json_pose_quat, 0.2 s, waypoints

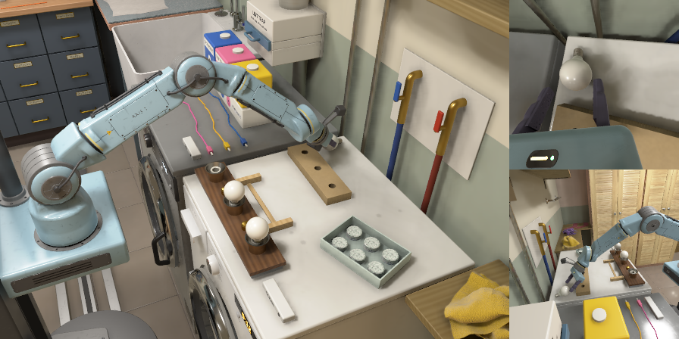R 835 1 53, 70 23 -68, 31 -95 0, 64. Base. Camera 134 -1005 883, 32 72 -61, 91 -41 0
{"arm": {"position": [0.835, 0.001, 0.053], "rotation": [0.063, -0.904, -0.143, -0.398], "gripper": 0.064}, "base": [0.000, 0.000, 0.000]}

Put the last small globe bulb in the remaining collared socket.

{"arm": {"position": [0.842, 0.004, 0.045], "gripper": 0.063}, "base": [0.000, 0.001, 0.000]}
